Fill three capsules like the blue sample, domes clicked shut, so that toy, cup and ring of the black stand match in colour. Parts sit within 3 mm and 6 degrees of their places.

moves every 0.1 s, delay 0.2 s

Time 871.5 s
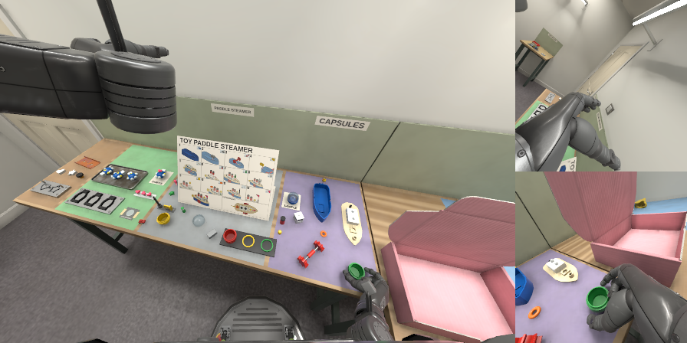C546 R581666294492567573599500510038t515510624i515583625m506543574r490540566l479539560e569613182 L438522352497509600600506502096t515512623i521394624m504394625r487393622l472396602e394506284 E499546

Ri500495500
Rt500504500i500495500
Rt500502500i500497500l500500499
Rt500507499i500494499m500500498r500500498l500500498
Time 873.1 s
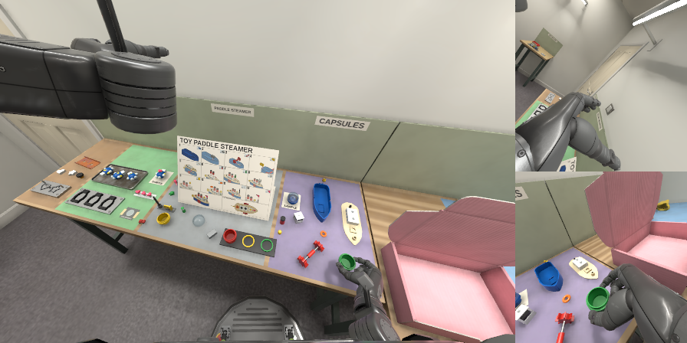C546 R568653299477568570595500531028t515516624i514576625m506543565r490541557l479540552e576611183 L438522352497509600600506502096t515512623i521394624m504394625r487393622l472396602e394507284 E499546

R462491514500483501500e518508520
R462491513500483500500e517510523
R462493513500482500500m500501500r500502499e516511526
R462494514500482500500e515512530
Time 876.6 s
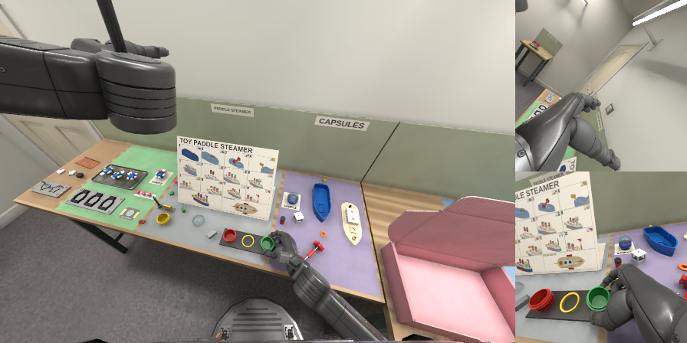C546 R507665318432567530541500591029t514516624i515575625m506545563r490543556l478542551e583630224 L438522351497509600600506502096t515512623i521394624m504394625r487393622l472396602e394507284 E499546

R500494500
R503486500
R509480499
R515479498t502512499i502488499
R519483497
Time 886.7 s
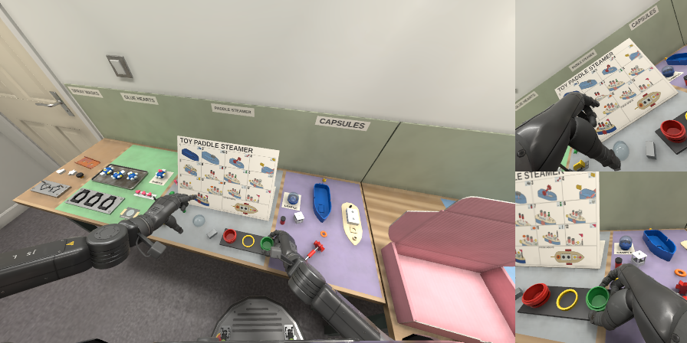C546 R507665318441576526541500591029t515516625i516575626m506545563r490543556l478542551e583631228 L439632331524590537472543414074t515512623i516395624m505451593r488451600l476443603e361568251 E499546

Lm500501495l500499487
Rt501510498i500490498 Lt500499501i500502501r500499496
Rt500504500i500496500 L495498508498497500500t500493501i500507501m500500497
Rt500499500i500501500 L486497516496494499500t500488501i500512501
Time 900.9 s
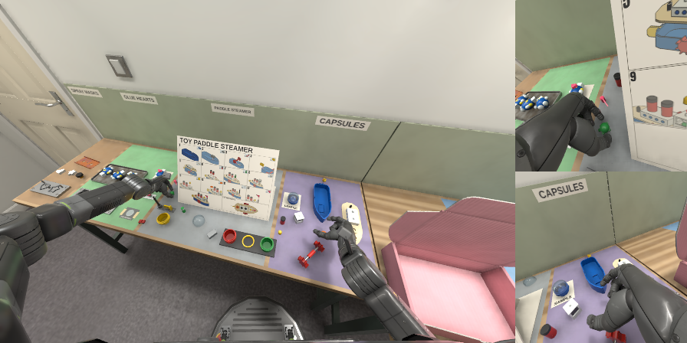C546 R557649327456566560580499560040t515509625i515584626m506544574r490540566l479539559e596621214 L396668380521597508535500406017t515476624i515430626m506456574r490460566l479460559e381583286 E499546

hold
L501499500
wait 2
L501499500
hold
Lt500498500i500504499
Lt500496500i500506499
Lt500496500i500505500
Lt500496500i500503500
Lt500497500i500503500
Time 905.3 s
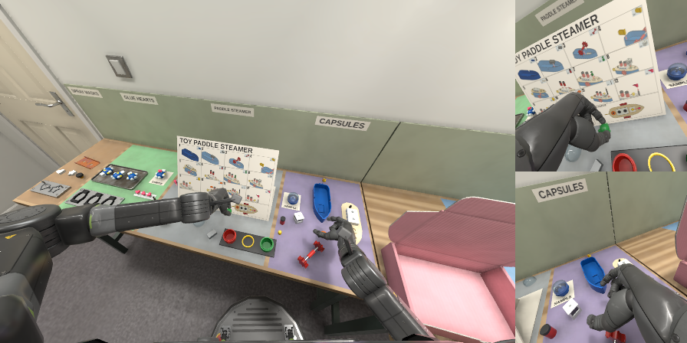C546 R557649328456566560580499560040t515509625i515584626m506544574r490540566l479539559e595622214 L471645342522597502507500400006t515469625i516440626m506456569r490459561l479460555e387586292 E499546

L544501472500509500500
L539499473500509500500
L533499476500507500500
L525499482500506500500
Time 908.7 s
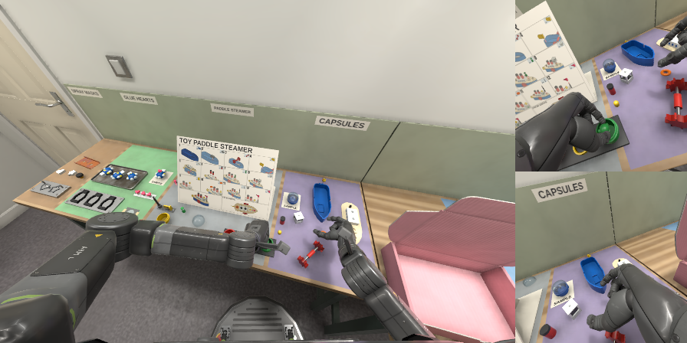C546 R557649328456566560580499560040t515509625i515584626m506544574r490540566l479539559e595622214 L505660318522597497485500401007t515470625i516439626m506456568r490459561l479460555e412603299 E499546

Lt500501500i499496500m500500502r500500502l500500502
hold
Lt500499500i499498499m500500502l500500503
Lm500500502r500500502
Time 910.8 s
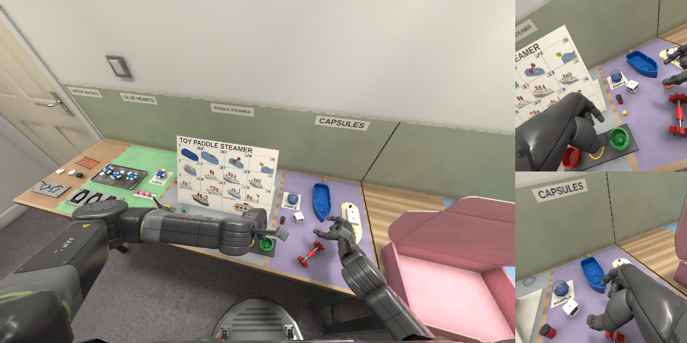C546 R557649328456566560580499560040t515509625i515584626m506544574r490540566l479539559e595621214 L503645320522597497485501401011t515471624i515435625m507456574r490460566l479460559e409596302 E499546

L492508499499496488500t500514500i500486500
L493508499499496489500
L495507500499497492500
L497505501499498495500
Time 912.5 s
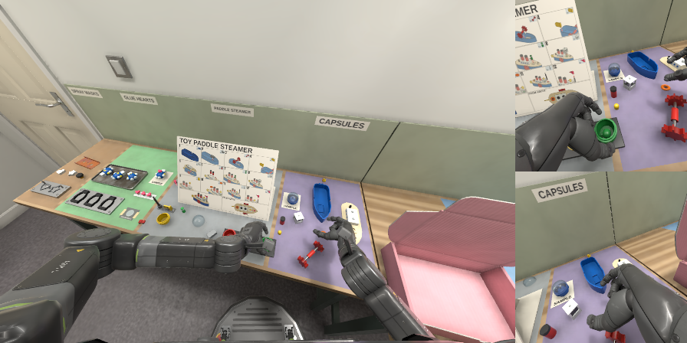C546 R557649328456566560580499560040t515509625i515584626m506544574r490540566l479539559e595622214 L505661317544590497494500400040t515491624i515416625m507456574r490460566l479460559e404607290 E499546

hold
hold
hold
Lt500494500i500506500
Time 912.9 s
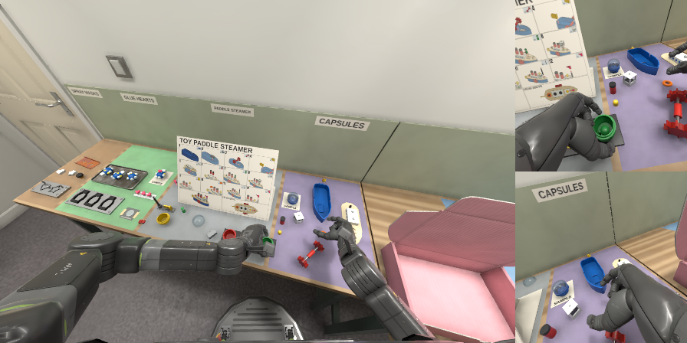C546 R557649328456566560580499560040t515509625i515584626m506544574r490540566l479539559e595622214 L505665317544590497494500400040t515491624i515416625m507456574r490460566l479460559e404609289 E499546

hold
Li500505500
Lt500496500i500505500
Li500505500
Lt500497500i500499500
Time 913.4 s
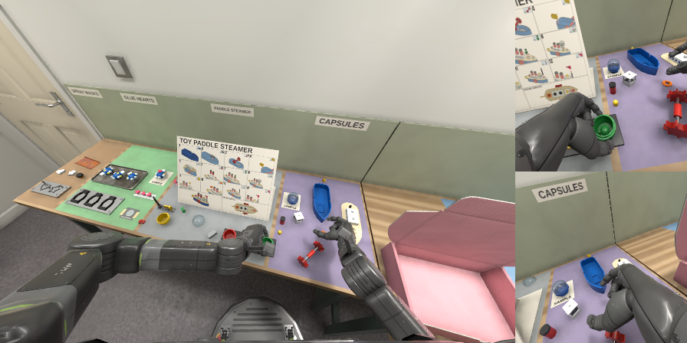C546 R557649328456566560580499560040t515509625i515584626m506544574r490540566l479539559e595622214 L505664317544590497494500400031t515485624i515421625m507456574r490460566l479460559e404609289 E499546

Li500503500
Lt501493499i501507499m500500498r500500498l500500499
Lt501490498i501513498m500500497r500500497l501500497
Lm500500497r500500497
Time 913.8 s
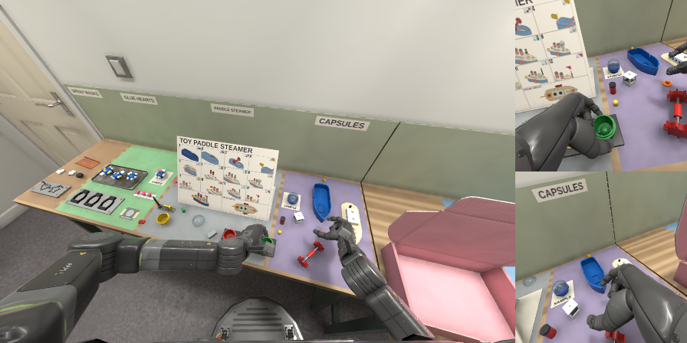C546 R557649328456566560580499560040t515509625i515584626m506544574r490540566l479539559e595622214 L505664317544590497494500400030t515484625i515422625m507456574r490460566l479460559e404609289 E499546

L500498500t501489498i501512498m500500497r500500497l501500497
L500496500m500500497r500500497
L499493501m500500497r500500497l500500498
L499492501m500500497r500500497l500500498
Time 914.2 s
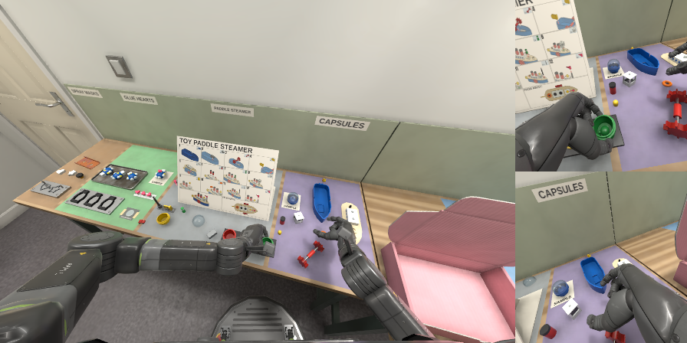C546 R557649328456566560580499560040t515509625i515584626m506544574r490540566l479539559e595622214 L505664317544590497494500400028t515483624i515424625m507456570r490460562l479460556e404609289 E499546

L499493502496500500500
L500497504490500501500m500500497r500499498l500499498
L500499504490500502500
L501499503494500501500t500489499m500500497r499499498l500499498
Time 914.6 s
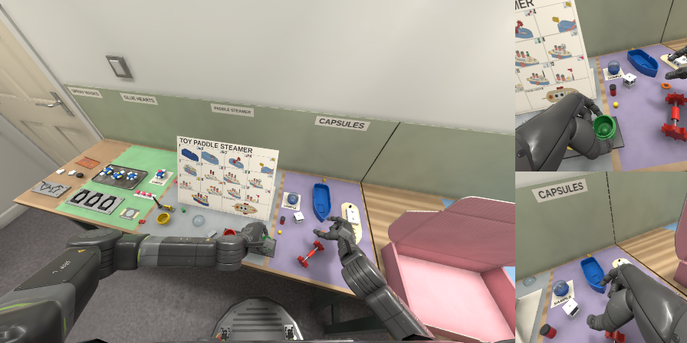C546 R557649328456566560580499560040t515509625i515584626m506544574r490540566l479539559e595622214 L505661318543590493494496400028t515483624i515424625m507456566r491460559l479460553e404608291 E499546

hold
L499499500
Lm500499499r500498499l500499499
hold
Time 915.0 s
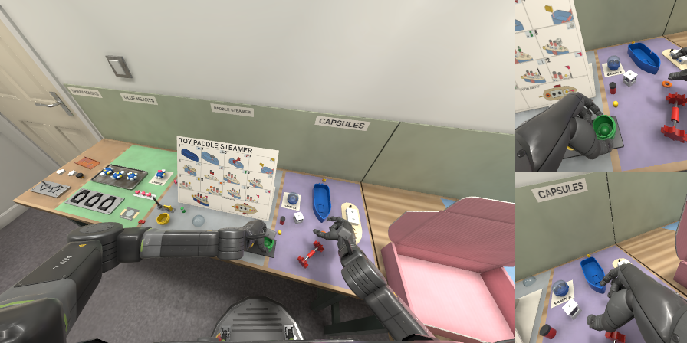C546 R557649328456566560580499560040t515509625i515584626m506544574r490540566l479539559e595622214 L505661318542590486494488401028t515483624i515424625m507456563r490459557l478459551e405605293 E499546

hold
hold
hold
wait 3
L500500499504500500500
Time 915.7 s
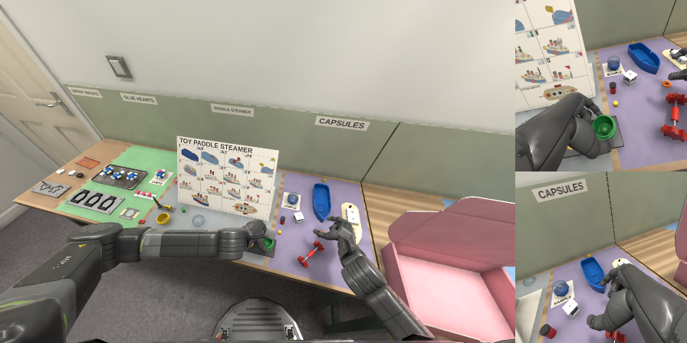C546 R557649328456566560580499560040t515509625i515584626m506544574r490540566l479539559e595622214 L505661318542590486494488401029t515483624i515424625m507455562r490458556l478458551e405605293 E499546

L499500497510500499500e498506493
L499500496511500498500
L499503498
L499505500
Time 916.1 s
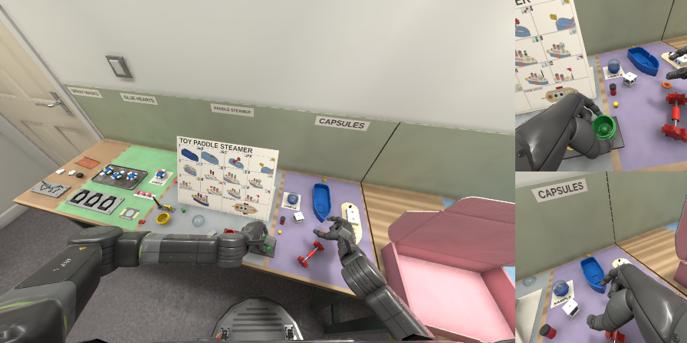C546 R557649328456566560580499560040t515509625i515584626m506544574r490540566l479539559e595622214 L505661318543590493494495400029t515483624i515424625m507455562r490458556l478458551e404607292 E499546

L500506501
L500505501
L499504500
L499502500
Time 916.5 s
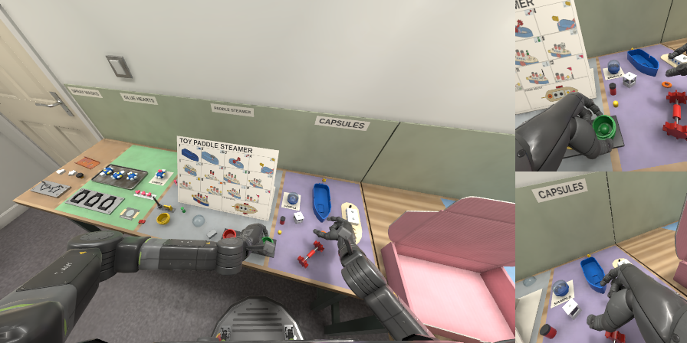C546 R557649328456566560580499560040t515509625i515584626m506544574r490540566l479539559e595622214 L505663318544590497494500400029t515483624i515424625m507455562r490458556l478458551e404609290 E499546

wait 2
Lt500494499i501506499
Lt501500500i500501500
Lt500501500i500499500
Lt500501500i500498500
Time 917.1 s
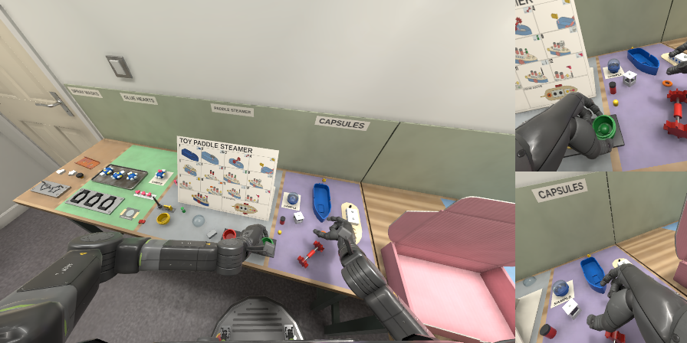C546 R557649328456566560580499560040t515509625i515584626m506544574r490540566l479539559e595622214 L505665317544590497494500400029t515483624i515424625m507455562r490458556l478458551e404609289 E499546

Lt500502500i500498500
Lt500503500i500497500
Lt500506500i500495500m500501504r500500503l500501503
Li500495500m500502507r500501504
Lt500503500m500502508r500502507l501502506
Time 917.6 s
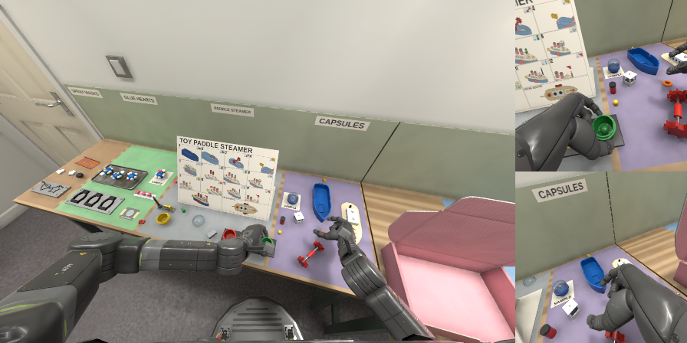C546 R557649328456566560580499560040t515509625i515584626m506544574r490540566l479539559e595622214 L505665317544590497494500400034t515487624i515420625m507455562r490458556l478458551e404609289 E499546

Lm500500506l500501503
Lm500499505r500500504l500500503
Lr500500502l500500502
Lr500500502
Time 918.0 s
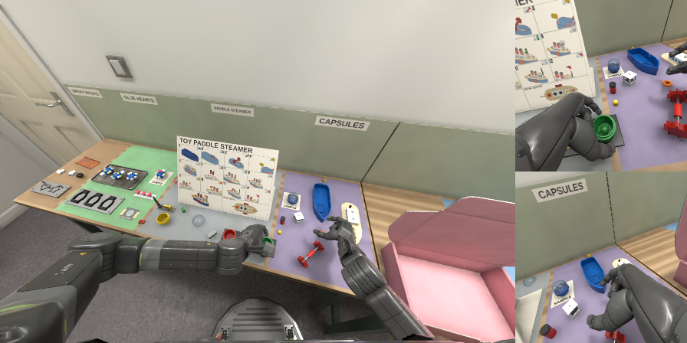C546 R557649328456566560580499560040t515509625i515584626m506544574r490540566l479539559e595622214 L505665317544590497494500400040t515491624i515416625m507457571r490460563l478460556e404609289 E499546

hold
L499495501r500500502l501500501
L498488501
L497480500
L497472497l500501501e495489507
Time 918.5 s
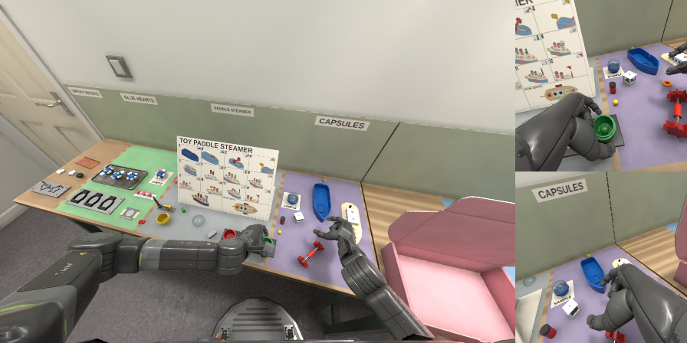C546 R557649328456566560580499560040t515509625i515584626m506544574r490540566l479539559e595622214 L505664317544590497494500400040t515491624i515416625m507456574r490459565l478460558e404609289 E499546

L499472491e497491507
L501478484e500497503
L502484482e502501500
L502489484e503503499
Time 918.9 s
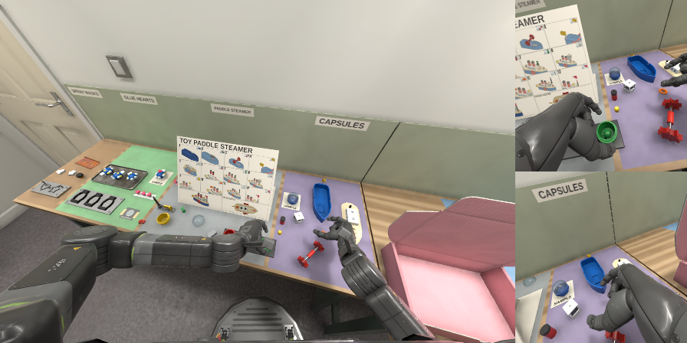C546 R557649328456566560580499560040t515509625i515584626m506544574r490540566l479539559e595622214 L504653316544590497494500400040t515491624i515416625m507456574r490459566l479461559e402605292 E499546

L501494490e502503499
L501498496e501502500
hold
hold
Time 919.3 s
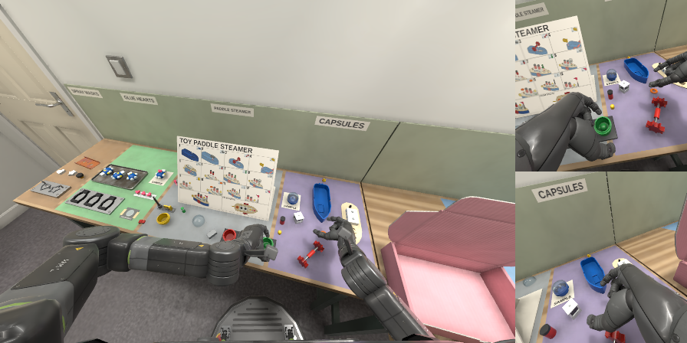C546 R557649328456566560580499560040t515509625i515584626m506544574r490540566l479539559e595622214 L505648309544590497494500400040t515491624i515416625m507456574r490459566l479461560e403606291 E499546

hold
B503503500
B512510500
B524521500
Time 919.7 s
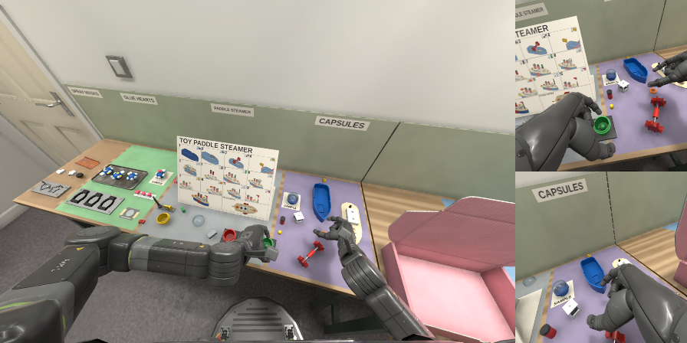C546 R557649328456566560580499560040t515509625i515584626m506544574r490540566l479539559e595622214 L505648309544590497494500400040t515491624i515416625m507456574r490459566l479461560e403606291 E499546

R496500505499500500500 B534529500
B539534500
L497500503 B539534500
B533529499
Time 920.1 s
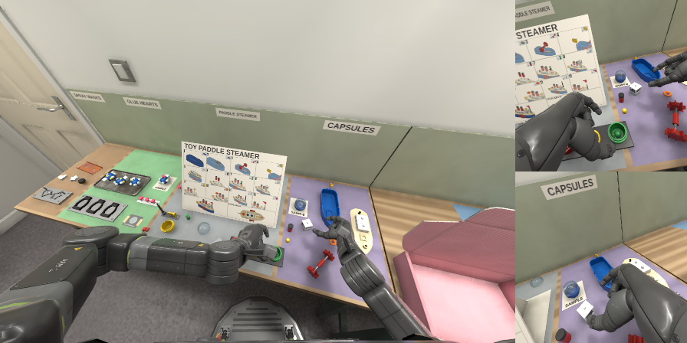C546 R556649329455566560580499560040t515509625i515584626m506544574r490540566l479539559e596622214 L504648310544590497494500400040t515491624i515416625m507456574r490459566l479461560e404606290 E499546

B522519499
B510509500
hold
hold
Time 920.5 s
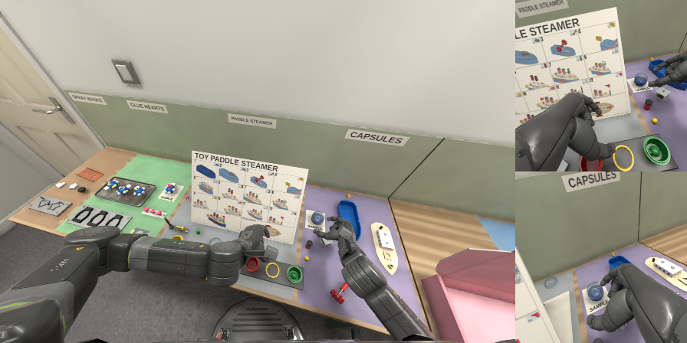C546 R558649327456567560580499560040t515509625i515584626m506544574r490540566l479539559e597621212 L506649308544590497494499400040t515491624i515416625m507456574r490459566l479461560e406606289 E499546

hold
hold
hold
R498500502
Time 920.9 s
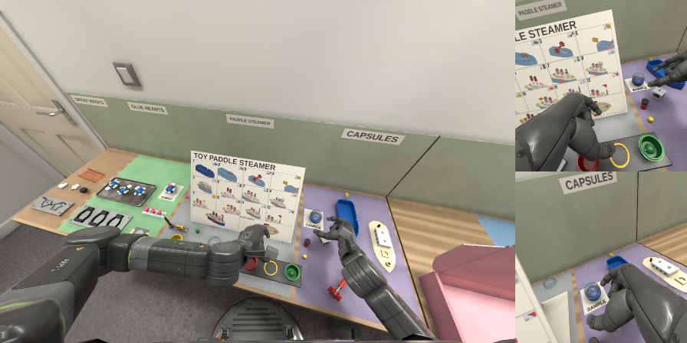C546 R557649328455566560580499560040t515509625i515584626m506544574r490540566l479539559e594621215 L505648309543590497494500400040t515491624i515416625m507456574r490459566l479461560e403606292 E499546

hold
hold
R499499509500496500500t500499500i499501500
R498499521500493500500
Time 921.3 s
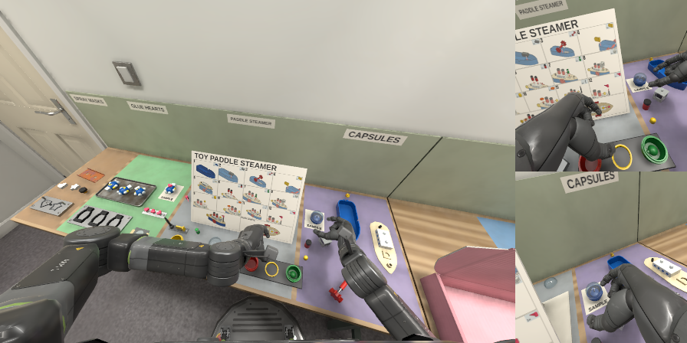C546 R557649327455566560580499560040t515509625i515584626m506544574r490540566l479539559e596621214 L505648309544590497494500400040t515491624i515416625m507456574r490459566l479461560e404606291 E499546

R496499531500489500500i500501500
R494500537499486500500
R494500542499485500500e524488550
R493501543500484500500e522485552
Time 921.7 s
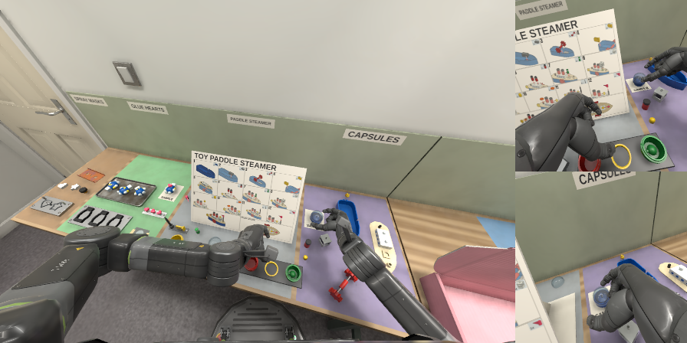C546 R556649335449566555573499568041t515508625i515585626m506544574r490540566l479539559e600621223 L505648309544590497494500400040t515491624i515416625m507456574r490459566l479461560e403606292 E499546

R491502544500484500500e516483553
R489503546500484500500e510483555
R487505547500485500500e502485555
R486508545499488499500
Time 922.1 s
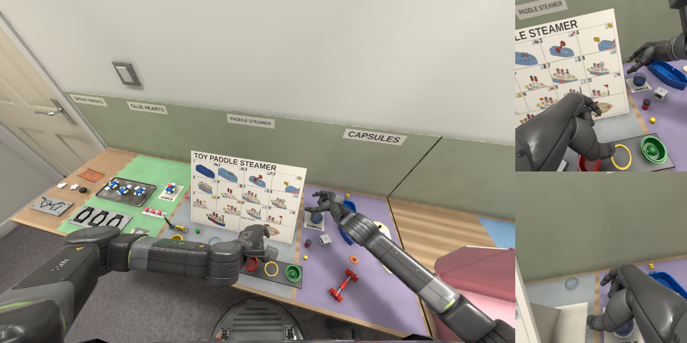C546 R552650353438566542556500583042t515508625i515585626m506544574r490540566l479539559e609615245 L505648309544590497494500400040t515491624i515416625m507456574r490459566l479461560e403606291 E499546

R485509543500490499500
R484510538500493500500
R485510532500495500500
R488508524500496500500
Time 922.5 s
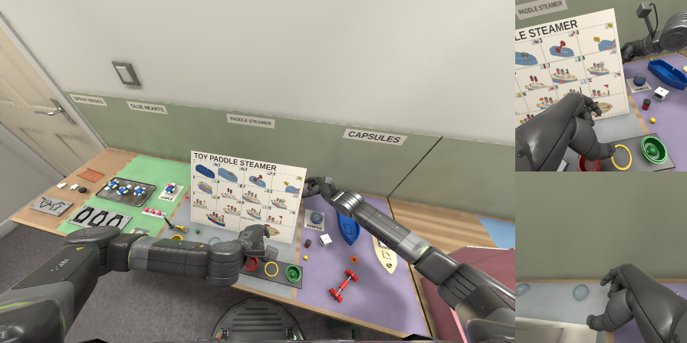C546 R546654375431567528537500593042t515508625i515585626m506544574r490540566l479539559e607609268 L505648309544590497494500400040t515491624i515416625m507456574r490459566l479461560e403606291 E499546

R493504515
R496502508500499499500
R498500503 L499499499
hold
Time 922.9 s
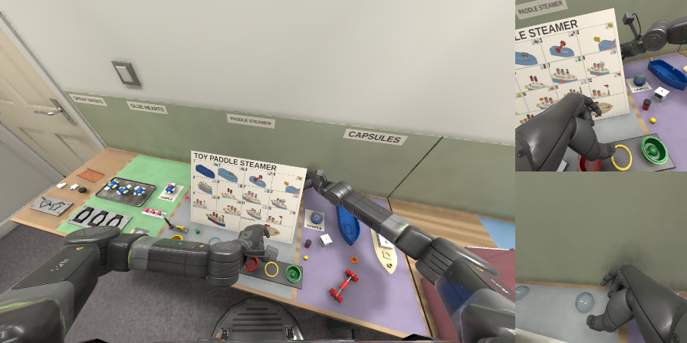C546 R542658384430567524533500594042t515508625i515585626m506544574r490540566l479539559e602606280 L505648308544590497494500400040t515491624i515416625m507456574r490459566l479461560e403606291 E499546

hold
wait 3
R498498499
R498498498
hold
